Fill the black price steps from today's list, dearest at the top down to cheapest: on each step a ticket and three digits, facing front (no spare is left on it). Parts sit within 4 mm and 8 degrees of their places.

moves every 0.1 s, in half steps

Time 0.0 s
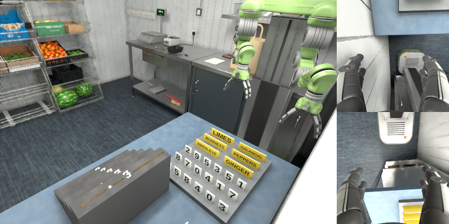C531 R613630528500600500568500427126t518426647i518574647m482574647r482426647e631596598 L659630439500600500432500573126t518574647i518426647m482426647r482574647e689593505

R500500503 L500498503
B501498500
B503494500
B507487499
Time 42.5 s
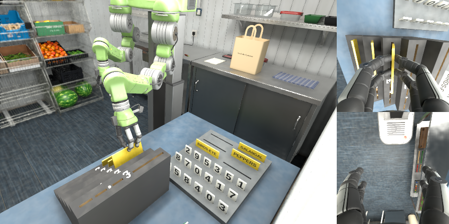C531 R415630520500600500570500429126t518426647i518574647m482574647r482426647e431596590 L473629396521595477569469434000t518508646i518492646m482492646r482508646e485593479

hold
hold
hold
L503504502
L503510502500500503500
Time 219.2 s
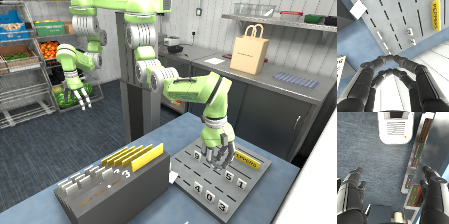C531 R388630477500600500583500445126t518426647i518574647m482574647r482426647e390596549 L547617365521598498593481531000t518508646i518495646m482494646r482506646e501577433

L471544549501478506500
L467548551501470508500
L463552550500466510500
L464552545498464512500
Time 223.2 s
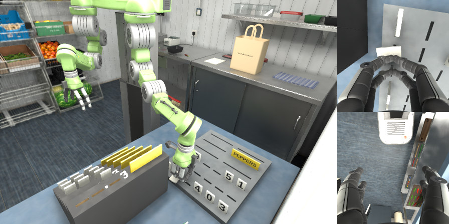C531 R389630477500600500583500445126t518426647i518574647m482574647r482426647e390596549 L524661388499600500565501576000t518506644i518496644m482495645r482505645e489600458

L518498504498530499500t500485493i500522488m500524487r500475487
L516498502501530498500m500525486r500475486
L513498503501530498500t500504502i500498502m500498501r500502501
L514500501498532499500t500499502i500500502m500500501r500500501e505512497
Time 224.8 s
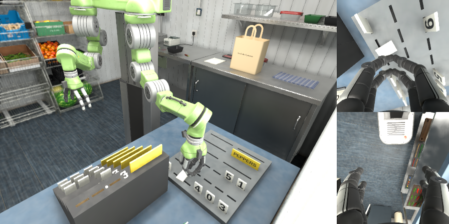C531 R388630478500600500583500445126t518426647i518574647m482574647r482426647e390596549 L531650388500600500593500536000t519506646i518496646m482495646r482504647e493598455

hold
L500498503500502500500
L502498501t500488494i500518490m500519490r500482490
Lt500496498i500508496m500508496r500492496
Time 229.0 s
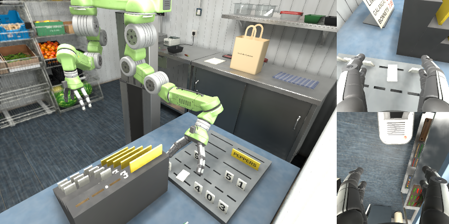C531 R389630478500600500583500445126t518426647i518574647m482574647r482426647e390596549 L524645392456568441420500560126t519574647i518427648m482426647r482574647e491597477

Lt500498499i500500499m500501499r500499499
Lt500487500i500507500m500508500r500492500
Lt500487500i500512500m500512500r500488500
Lt500488500i500511500m500511500r500489500
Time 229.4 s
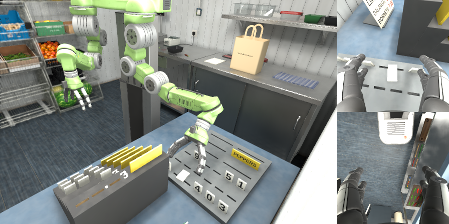C531 R389630478500600500583500445126t518426647i518574647m482574647r482426647e390596549 L524645392456568441420500560116t519565647i518432647m482433647r482567647e491597477

Lt500493499i500510499m500511499r500490499
Lt500495499i500510499m500511499r500490499
Lt500496500i500511500m500511500r500489500
Lt500495500i500512500m500512500r500488500
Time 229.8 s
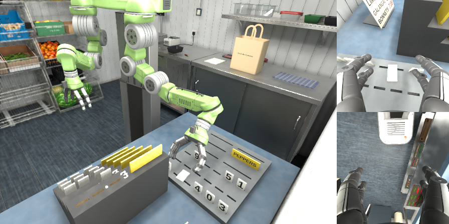C531 R389630478500600500583500445126t518426647i518574647m482574647r482426647e390596549 L524645392456568441420500560095t519557646i518446646m482446646r482554646e491597477

Lt500493500i500513497m500513496r500488497
Lt500492500i500512494m500512493r500488494
Lt500492500i500513488m500512487r500488488
Lt500492498i500511486m500510487r500488486
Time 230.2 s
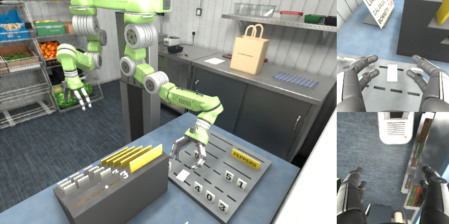C531 R389630478500600500583500445126t518426647i518574647m482574647r482426647e390596549 L524645392456568441420500560071t519548647i518462641m482462640r482539641e491597477

Lt500491494i500504493m500504493r500496493
Lt500491491i500503495m500503496r500497495
Lt500490488r500499498
Lt500491493i500502499m500502499r500498499
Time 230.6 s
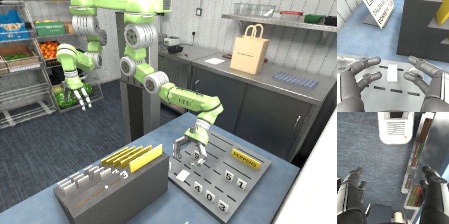C531 R389630478500600500583500445126t518426647i518574647m482574647r482426647e390596549 L524645392456568441420500560052t519536638i518469631m482468631r482532631e491597477

Lt500494501i500507497m500508497r500493497
Lt500503503i500500499m500500499r500500499
Lt500500497i500499500m500499500r500501500
Lt500500495
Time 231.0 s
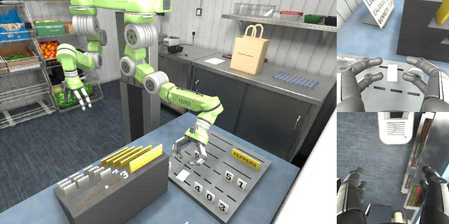C531 R389630478500600500583500445126t518426647i518574647m482574647r482426647e390596549 L524645392456568441420500560047t519534637i518471630m482471630r482529630e491597477

Lt500498495
Lt500499497
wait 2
L502526504492506507500t500501501i500501500r500499500
L502554504486512512500t500498500i500505499m500505499r500495499
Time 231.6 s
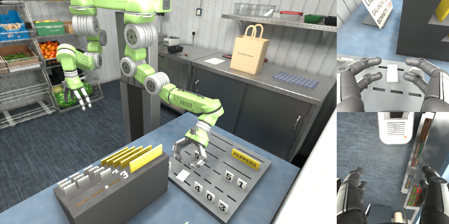C531 R388630478500600500583500445126t518426647i518574647m482574647r482426647e390596549 L524649392452565441422500562046t519532631i518470631m482469631r482531631e492598476

L502564504490510510500t500499500i500501500m500501500r500499500
L500558503t500498499i500504499m500504499r500496499
L499544504i500499500m500499500r500501500
L498528503
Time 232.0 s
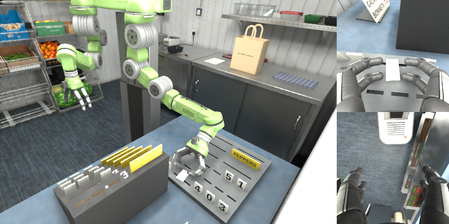C531 R389630477500600500583500445126t518426647i518574647m482574647r482426647e390596549 L524660392449561440424500565041t519530630i518472630m482472630r482528630e496602475

L498516503498500499500
L499512502
hold
L499506502
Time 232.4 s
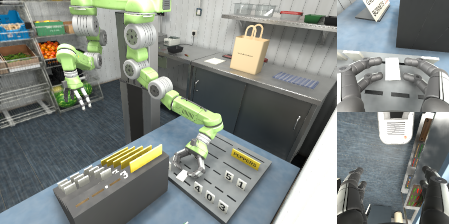C531 R388630478500600500583500445126t518426647i518574647m482574647r482426647e390596549 L524661392449561440424500565042t519529630i518471630m482471630r482530630e497603474

L499506502
Lm500499501r500500501
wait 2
Lt500494501i500505501m500504501r500495501
Lt500495500i500505500
Lt500495500i500505500m500505500
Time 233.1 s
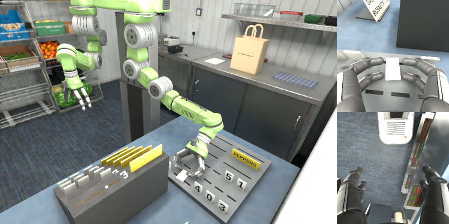C531 R388630478500600500583500445126t518426647i518574647m482574647r482426647e390596549 L524661392449561440424500565034t519525631i518475631m482474631r482527630e497603474

Li500505500m500505500r500495500
Lt500498500i500505500m500505500r500495500
Li500505500m500505500
Lt500498500i500505500m500505500r500495500
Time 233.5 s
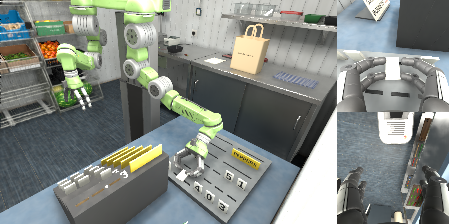C531 R388630478500600500583500445126t518426647i518574647m482574647r482426647e390596549 L524661392449561440424501565027t519523631i518480631m482478631r482525630e497603474

Lt500497500i500505500m500499500r500500501
Lt500497500i500505500m500499500
Lt500496500i500505500
Li500505500r500501500
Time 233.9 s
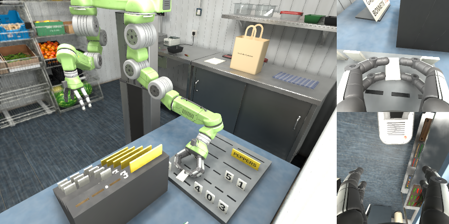C531 R388630478500600500583500445126t518426647i518574647m482574647r482426647e390596549 L524661392449561440424501565017t519519631i518486631m482477630r482524630e497603474

Lt500497500i500505500
Lt500497500i500505500
L498506503t500497500i500505500
Lt500497500i500505500
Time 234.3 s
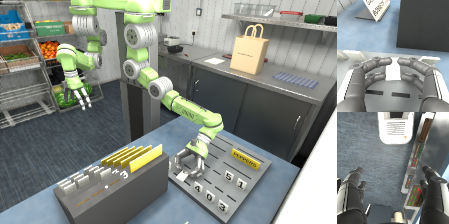C531 R388630478500600500583500445126t518426647i518574647m482574647r482426647e390596549 L524661392449561440424501565008t519516631i518491631m482477630r482525630e497603474

Lt500497500i500505500
Lt500497500
Lt500497500
Lt500497500
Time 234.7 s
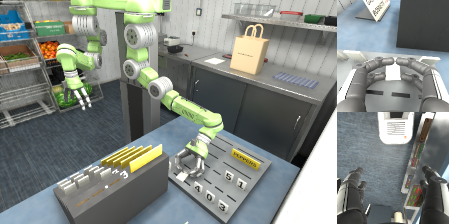C531 R388630478500600500583500445126t518426647i518574647m482574647r482426647e390596549 L524661392449561440424501565001t519512631i518495631m482477630r482525630e497603474

Lt500497500
Lt500497500
Lt500497500
Lt500497500
Lt500497500
Lt500497500
Lt500496499
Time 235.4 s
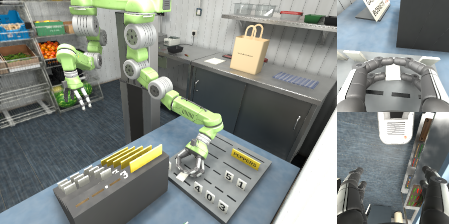C531 R388630478500600500583500445126t518426647i518574647m482574647r482426647e390596549 L524661392449561440424501565000t519507632i518494632m482477630r482525630e497603474

Lt500499499
Lt500500498i500505497m500503499r500497500
hold
Lt500499498
hold
hold
hold
hold
hold
hold
hold
hold
Lt500499499
Li500503499
hold
hold
Li500502498
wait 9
L498500503
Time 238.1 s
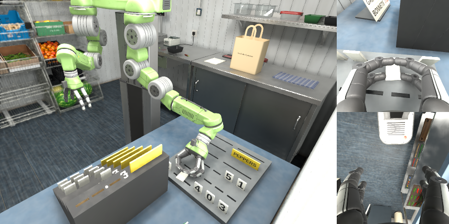C531 R388630478500600500583500445126t518426647i518574647m482574647r482426647e390596549 L524661392449561440424500565000t519509630i518496630m482478630r482524630e497603474

L498492503
L499488502
L499484502t500499499
L499482502
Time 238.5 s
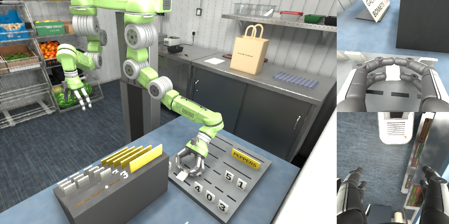C531 R389630477500600500583500445126t518426647i518574647m482574647r482426647e390596549 L524660392449561440424500565000t519509630i518496630m482479629r482523630e496603475

L499482502
L499488502
hold
hold
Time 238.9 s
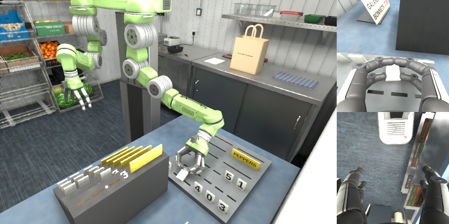C531 R389630478500600500583500445126t518426647i518574647m482574647r482426647e390596549 L524657392449561440424500565000t519509630i518496630m482479629r482523630e496602475

hold
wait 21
L500496503501500498500
L500492503509500492500
L502486501518500484500
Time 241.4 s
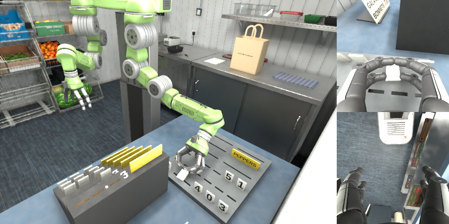C531 R389630478500600500583500445126t518426647i518574647m482574647r482426647e390596549 L525657392450564442424500565000t519509630i518496630m482479629r482523630e495602475

L500484500523500480500
L502486501523500480500
L503488500523500480500
L503490500523500480500
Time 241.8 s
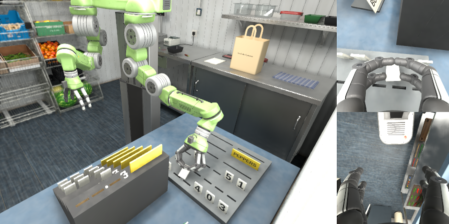C531 R389630478500600500583500445126t518426647i518574647m482574647r482426647e390596549 L525655393460579454424500565000t519509630i518496630m482479629r482523630e493598473

L504490501522500479500
L503492502523500477500
L503492502525500479500
L502492501523500480500
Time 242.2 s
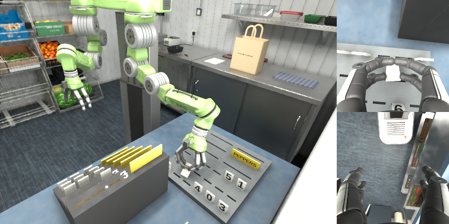C531 R389630478500600500583500445126t518426647i518574647m482574647r482426647e390596549 L527654393474591469424500565000t519509630i518496630m482479629r482523630e492596470

L503492500523500480500
L503494502523500480500
L503496502523500480500
L505496504522500479500
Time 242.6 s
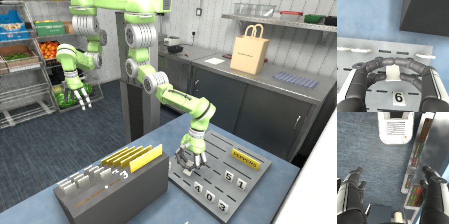C531 R389630477500600500583500445126t518426647i518574647m482574647r482426647e390596549 L528653393487598485424500565000t519509630i518496630m482479629r482523630e491593466

L505498504523500480500
L503498505522500482500
L502496501513500487500t500498499
L499496502505500494500
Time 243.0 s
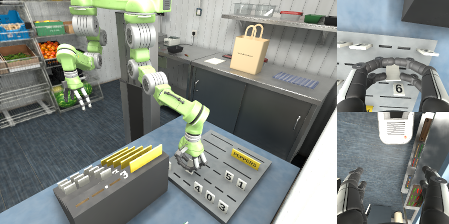C531 R389630477500600500583500445126t518426647i518574647m482574647r482426647e390596549 L529653394500600499424500565000t519509630i518496630m482479629r482523630e491591461

hold
hold
hold
hold
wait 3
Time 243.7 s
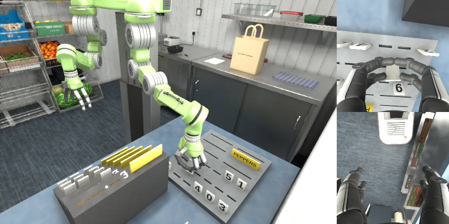C531 R389630477500600500583500445126t518426647i518574647m482574647r482426647e390596549 L529653394500600500424500565000t519509630i518496630m482479629r482523630e490591461

L500498503
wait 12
Lt500499500
hold
Lt500499499
hold
hold
hold
hold
hold
hold
hold
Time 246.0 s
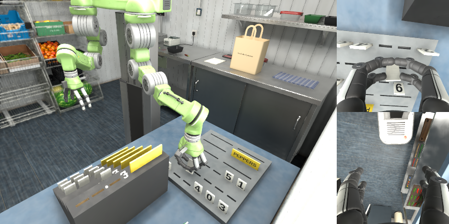C531 R389630477500600500583500445126t518426647i518574647m482574647r482426647e390596549 L529653394500600500424500565000t519509630i518496630m482479629r482523630e490591461

hold
hold
hold
hold
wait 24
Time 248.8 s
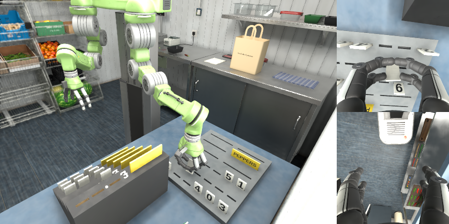C531 R389630477500600500583500445126t518426647i518574647m482574647r482426647e390596549 L529653394500600500424500565000t519509630i518496630m482479629r482523630e490591461

hold
Lt500498500i500503499
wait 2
Lt500498499
L498498503500502500500
L498496503500508500500
L499494504500516500500i500502499
L499492504500526500500t500499499e499510502
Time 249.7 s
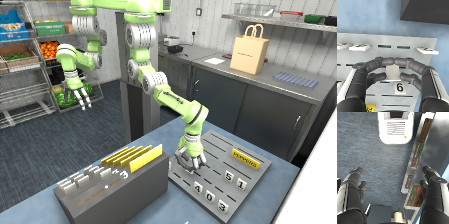C531 R389630477500600500583500445126t518426647i518574647m482574647r482426647e390596549 L529653394500600500428500569000t519509630i518496630m482479629r482523630e490591461

L498492506500536500500
L497492508500544500500
L497492510500548500500
L498494512500552500500
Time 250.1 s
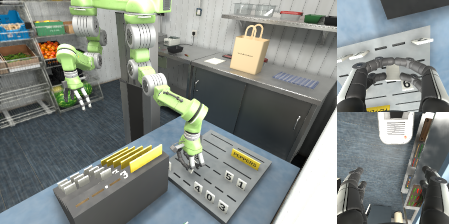C531 R389630477500600500583500445126t518426647i518574647m482574647r482426647e390596549 L529652395500600500452500588000t519509630i518496630m482479629r482523630e490593462

L500494510500556500500
L501494511500558500500
L501492511500558500500
L503494512500558500500
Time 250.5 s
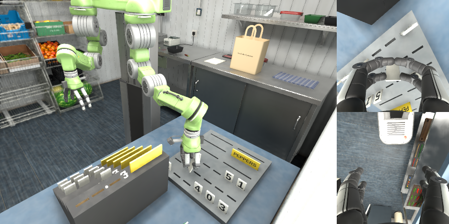C531 R389630477500600500583500445126t518426647i518574647m482574647r482426647e390596549 L529651397500600500492500600000t519509630i518496630m482479629r482523630e489595463

L504498511500558500500
L506500512500558497500
L506498512498558496500
L506500512498558493500
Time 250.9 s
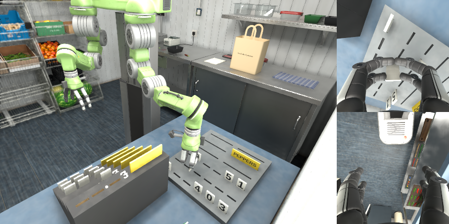C531 R389630477500600500583500445126t518426647i518574647m482574647r482426647e390596549 L530650399502600499534500594000t519509630i518496630m482479629r482523630e489597465

L508500512496558489500
L510500510493558489500
L510502510492558488500
L510502510490558487500
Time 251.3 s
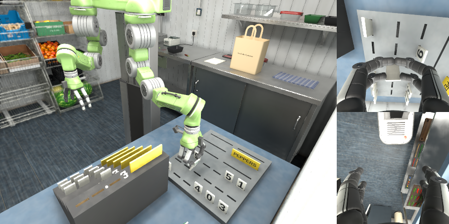C531 R389630477500600500583500445126t518426647i518574647m482574647r482426647e390596549 L532651401508599493570500571000t519509630i518496630m482479629r482523630e487602469

L513502510489558488500
L514502508486558489500e492532527
L513502506483558492500
L515502504482558493500
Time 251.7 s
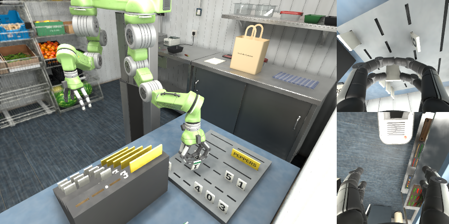C531 R389630478500600500583500445126t518426647i518574647m482574647r482426647e390596549 L535652402509597479593499536000t519509630i518496630m482479629r482523630e485608475

L516502502481558492500
L516502502481558495500t500498499
L516502502481558498500
L516502500480558499500
